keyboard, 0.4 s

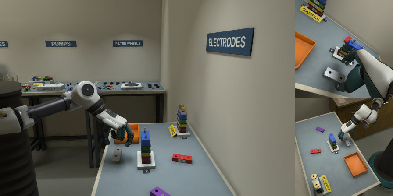R -113 359 705, 1 100 3, 100 -1 -8, 60, tips 15 9 124, 24 84 126, 6 84 125, -10 40 66, -22 39 59. Base. Camera 432, 0 26 97, 100 0 0

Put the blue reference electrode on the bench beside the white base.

> d12 r50 s3 i4 e12 l1
